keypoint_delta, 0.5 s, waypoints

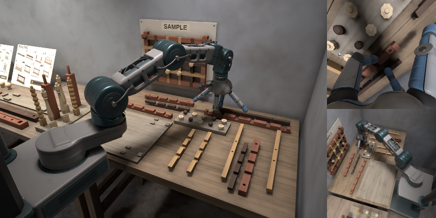R 253 557 1007, 5 100 8, 47 -10 87, 31, tips 0 -25 158, 124 0 138, 0 25 158, -124 0 138. Base. Camera 1410, -1 48 87, 100 3 0

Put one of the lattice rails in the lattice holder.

R501529499498500496502499503i500500499m500500500r500500499 B500500500
